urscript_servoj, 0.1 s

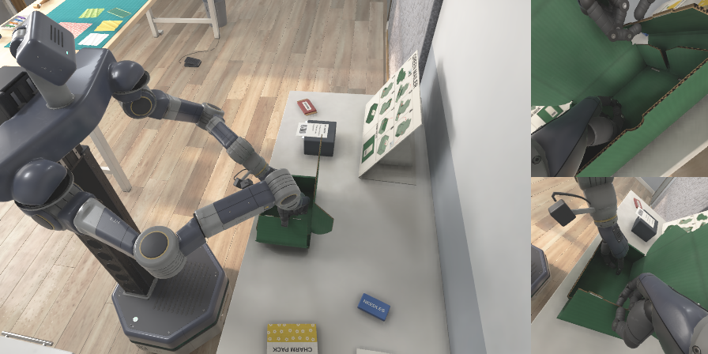R joints 10 86 -81 47 98 -78 -47, 591 -24 112, -3 -24 -97, 13 96 -24, 0, tips 16 37 102, 19 52 112, 7 45 62, -10 43 56, -22 42 51. L joints 44 48 -83 98 22 -67 43, 542 121 7, 9 -3 -100, -99 13 -9, 0, tips 33 -78 94, 29 -105 123, 5 -40 64, -10 -38 59, -22 -37 55. Torso joints 517. Base. Camera 726 -608 973, -20 64 -74, 97 21 -8
servoj([0.1756, 1.5084, -1.4188, 0.8290, 1.7150, -1.3584, -0.8150]) # right
rq_move(255) # right
set_thumb([0.016, 0.037, 0.102]) # right
set_index([0.019, 0.052, 0.112]) # right
set_middle([0.007, 0.045, 0.062]) # right
set_ring([-0.010, 0.043, 0.056]) # right
set_little([-0.022, 0.042, 0.051]) # right
servoj([0.7737, 0.8460, -1.4520, 1.7031, 0.3873, -1.1724, 0.7498]) # left
rq_move(255) # left
set_thumb([0.033, -0.078, 0.094]) # left
set_index([0.029, -0.105, 0.123]) # left
set_middle([0.005, -0.040, 0.064]) # left
set_ring([-0.010, -0.038, 0.059]) # left
set_little([-0.022, -0.037, 0.055]) # left
set_torso([0.517])
set_base([0.000, 0.000, 0.0000])

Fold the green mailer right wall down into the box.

servoj([0.2030, 1.4999, -1.3968, 0.8403, 1.7310, -1.3638, -0.8599]) # right
rq_move(232) # right
set_thumb([0.016, 0.027, 0.104]) # right
set_index([0.018, 0.065, 0.110]) # right
set_middle([0.007, 0.044, 0.065]) # right
set_ring([-0.010, 0.041, 0.058]) # right
set_little([-0.022, 0.041, 0.053]) # right
servoj([0.7290, 0.8631, -1.4471, 1.6389, 0.4474, -1.2078, 0.7293]) # left
set_thumb([0.033, -0.078, 0.095]) # left
set_index([0.028, -0.092, 0.126]) # left
set_ring([-0.010, -0.037, 0.059]) # left
set_torso([0.516])
set_base([0.000, 0.000, 0.0003])
